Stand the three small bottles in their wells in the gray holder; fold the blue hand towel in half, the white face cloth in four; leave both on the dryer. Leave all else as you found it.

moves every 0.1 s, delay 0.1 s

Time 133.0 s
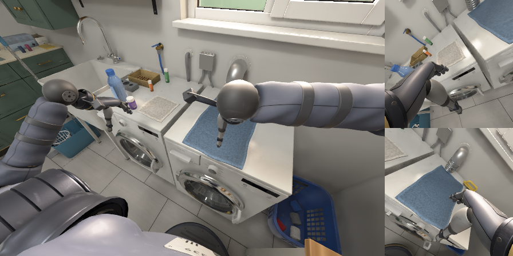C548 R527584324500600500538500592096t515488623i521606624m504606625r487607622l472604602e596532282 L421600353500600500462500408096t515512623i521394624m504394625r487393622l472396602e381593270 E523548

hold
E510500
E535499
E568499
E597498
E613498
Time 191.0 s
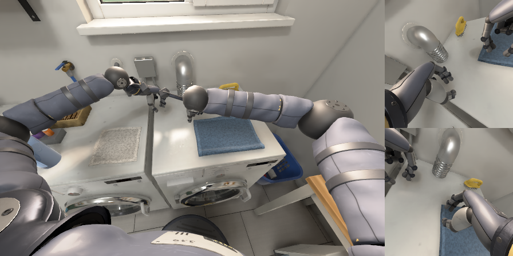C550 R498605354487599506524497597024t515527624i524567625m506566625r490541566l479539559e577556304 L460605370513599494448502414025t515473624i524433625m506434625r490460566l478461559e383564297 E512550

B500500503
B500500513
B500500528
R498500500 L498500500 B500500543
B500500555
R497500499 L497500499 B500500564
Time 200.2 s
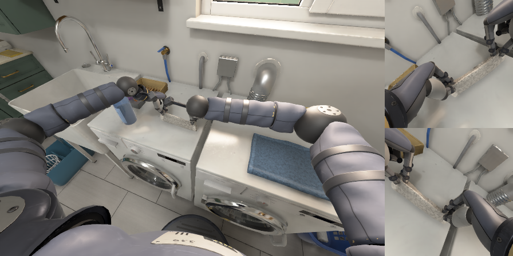C550 R499618355487599506524498597000t515538625i526550626m506552625r490543556l478542551e576561303 L462618372513599495448502415000t517464625i525449626m505450624r490457556l478458551e385569298 E512550

R490521474e495515499 L488521474
R489520474e494514499 L488520475
R491517476e494512499 L489517477
R493513481 L491514481
R496509488 L494508489
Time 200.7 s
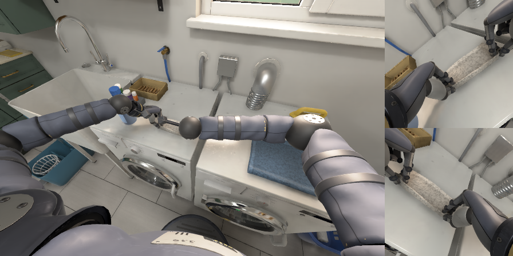C550 R494627343487599506524498597000t515538625i526550626m506552625r490543556l478542551e574568303 L457627359513599495448502415000t517464625i525449626m505450624r490457556l478458551e378568289 E512550

L497504495
hold
hold
R500502498
R500502497t504532484i494485493m499487492r500500501l500500501 L498501498t503467484i494516492m500512492r499500501l500500501
R499502496t502515494i497498498m500499497r500500503l501499504 L498501497t500484493i498503497m500500497r499500503l501502504
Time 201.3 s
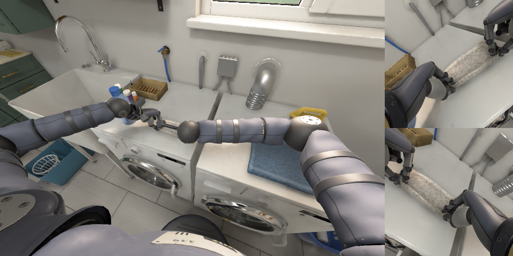C550 R494627342487599506524498597000t515538625i525550626m506552625r490543556l478542551e573568303 L456627358513599495448502415000t517464625i525449626m505450624r490457556l478458551e377568288 E512550

R499501495t501496499i500511499m500511500r500498507l501498506 L497500496t498503499i499489500m501487501r500502508l501503507
R500499493t501489500i501514500m501514501r500498508l501498506 L497499495t497510500i498486500m501483502r500502505l500501504
R503491491500499499500t500486500i500515499m501513501 L497493493500504500500t497513501i499486499m502484502r500501503l500500502
R507482490m500510501r500499503l500499503 L499487491501508500500i498491500m502489501r500500502l500500502
R517475487t500497501i500502500m500503501 L501484491502512500500t500503500i499497500m501496500
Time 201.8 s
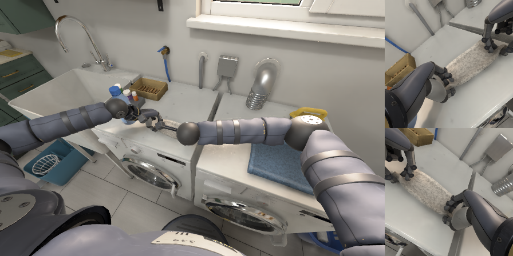C550 R494624339488599506524497597024t515528624i524567625m507567625r490541565l479539558e575566303 L455625356512599495444502417024t515472624i525434625m506433625r490459562l478460556e376565285 E512550

R528472484499500499500m500499500r500500501 L503484492501516500500i499501500m500501500r500500502
R535471484i500497500m500497500 L506486495501518500500t500499500i500502500m499503500r500500502l501500501
R539472485499499498500t500501500 L507489497501518500500t500499500l501500501
R541473486499499498500 L508491498502518500500r500501501
R541474486e540486480 L508493499502518501500m500501500
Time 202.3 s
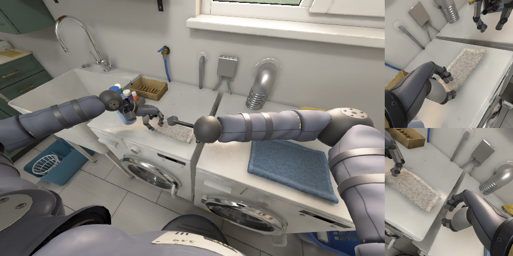C550 R512609331490599505523498597025t515527625i524566625m506567625r490540566l478539560e594556298 L457618353511599494422505438025t515473624i523434625m506433625r490459566l479461559e376564287 E512550

R542475486499500498500 L508494499502518501500
R543476486498499498500 L509495500502518500500
R543477487498499498500 L509496501501518500500
R543477488 L509496502501518501500
R543478488499500498500 L509496501502518501500
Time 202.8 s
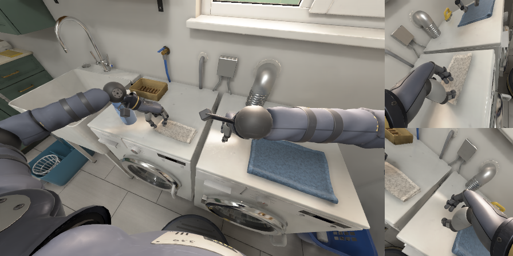C550 R535596323493600503522499598024t515527625i524566625m506566625r490540566l478539560e616548282 L462615353508600494405505468024t515473624i523434625m506434625r490460566l479461559e381568294 E512550

R543478487 L510496501502518500500
R544478487499499498500 L510497502502518500500
R544478488 L510498502502518500500
R544478489499499498500 L510498502501518501500e515501516
R544479488 L509498502501518501500
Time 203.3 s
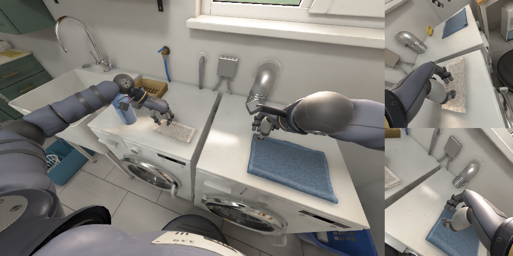C550 R559584317495600502521499598024t515527625i524566625m506566625r490540566l478539560e632544257 L467613354505600496400505502024t515473624i523434625m506434625r490460566l479461559e389570302 E512550

R545479488499500499500 L509498502502517500500
R544479488499500498500 L510499502502517500500
R544479488 L510501502502518501500
R544479489499499498500 L510502502501518501500
R542481489 L509503502501517501500
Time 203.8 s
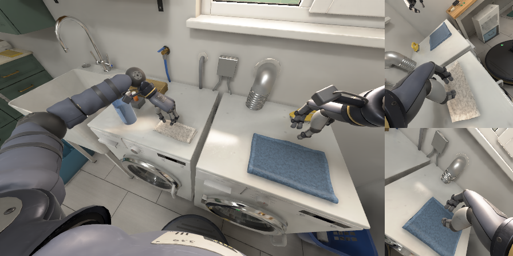C550 R584572311498600501520500598024t515527625i524566625m506566625r490540566l478539560e639545232 L472613355503600497407504536024t515473624i523434625m506434625r490460566l479461559e399571311 E512550

R538483490 L508505501502515500500
R529486493499500499500 L506508501501511500500
R519490495 L504510501501507500500
R509496498500500499500 L502507501500504500500
R503499500
